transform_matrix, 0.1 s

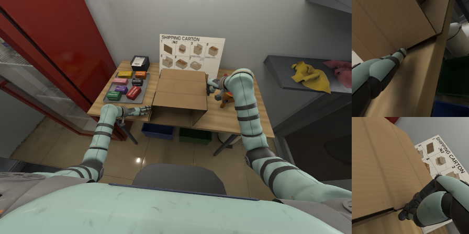R 519 -118 172, 12 7 -99, 83 53 14, 0, tips 10 42 101, 16 28 99, 2 42 106. L 464 272 -26, 12 -13 -98, -68 71 -18, 25, tips 47 -87 62, 24 -120 82, 4 -129 85. Base. Camera 73 7 618, 54 5 -84, 9 -100 0
right matrix: -0.537 0.834 0.125 0.519 0.844 0.532 0.072 -0.118 -0.006 0.144 -0.990 0.172; gripper: 0.000; thumb: 0.010 0.042 0.101; index: 0.016 0.028 0.099; middle: 0.002 0.042 0.106
left matrix: -0.719 -0.685 0.118 0.464 -0.695 0.707 -0.131 0.272 0.006 -0.177 -0.984 -0.026; gripper: 0.025; thumb: 0.047 -0.087 0.062; index: 0.024 -0.120 0.082; middle: 0.004 -0.129 0.085
base: 0.000 0.000 0.000

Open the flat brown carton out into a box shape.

right matrix: -0.537 0.835 0.117 0.520 0.843 0.532 0.077 -0.075 0.002 0.140 -0.990 0.166; thumb: 0.015 0.061 0.091; index: 0.016 0.024 0.097; middle: 0.005 0.032 0.100
left matrix: -0.737 -0.668 0.108 0.466 -0.676 0.727 -0.116 0.269 -0.001 -0.159 -0.987 -0.028; gripper: 0.026; index: 0.037 -0.126 0.071; middle: 0.003 -0.126 0.089
